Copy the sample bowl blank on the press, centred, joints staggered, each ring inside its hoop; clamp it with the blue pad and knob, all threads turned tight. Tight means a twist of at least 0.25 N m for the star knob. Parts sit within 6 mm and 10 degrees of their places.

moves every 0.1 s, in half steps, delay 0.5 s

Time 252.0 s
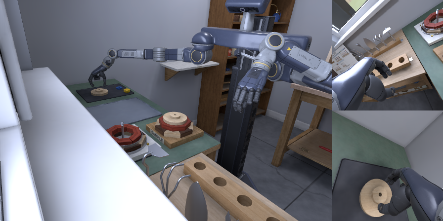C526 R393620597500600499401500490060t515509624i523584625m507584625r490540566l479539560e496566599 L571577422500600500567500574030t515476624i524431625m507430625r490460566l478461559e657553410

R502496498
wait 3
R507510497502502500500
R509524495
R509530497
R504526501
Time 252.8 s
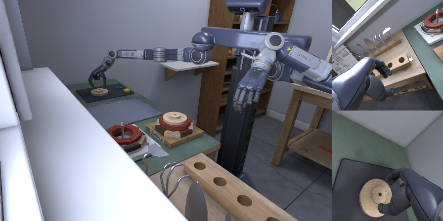C526 R393620597500600500401500490060t515509624i523584625m507584625r490540566l479539560e496566599 L572577422500600500567500574030t515476624i524431625m507430625r490460566l478461559e657553410

R502514500
hold
hold
R504498501t500505500i500496500m500496500
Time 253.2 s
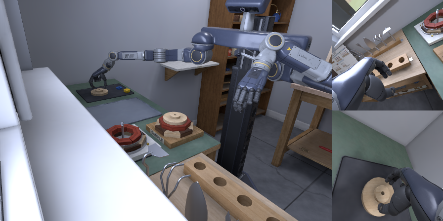C526 R394625596500600501400500491060t515509624i523584625m507584625r490540566l479539560e497568599 L572577422500600500567500574030t515476624i524431625m507430625r490460566l478461559e657553410

Rt500513500i500488500m500488500
R502500500t500513500i500488500
Rt500507500i500493500
Rt501510498i500497499m500497498r500500499l500501499
Rt502528493i499490498m499490496r500500497l501501498
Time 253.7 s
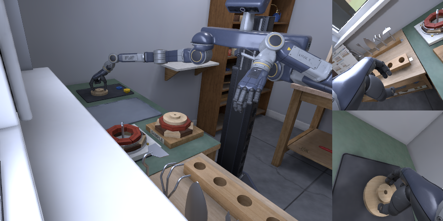C526 R394627596500600501400500490060t515509624i523584625m507584625r490540566l479539560e497570599 L572577422500600500567500574030t515476624i524431625m507430625r490460566l478461559e657553410

Rt504543484i498482495m499482493l501500497
Ri498480495r500500497l501501497
Rt505543484i498476494m500477493r500500497
Rr500500497l501500498
